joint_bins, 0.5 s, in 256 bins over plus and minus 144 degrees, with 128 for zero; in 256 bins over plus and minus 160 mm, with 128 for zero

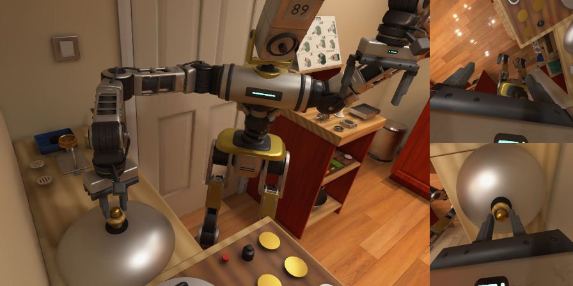R joints 96 47 -95 72 -86 90 154, 537 -325 122, 1 0 -100, 78 -63 0, 33. L joints -15 141 52 92 143 -107 42, 335 226 431, 0 0 -100, 0 -100 0, 110. Torso joints 416. Base. Camera 1012 -55 656, -84 -8 -53, -16 98 10

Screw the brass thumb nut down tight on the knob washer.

127 128 129 128 127 129 88 77 128 128 128 128 128 128 128 255 128 128 128 128
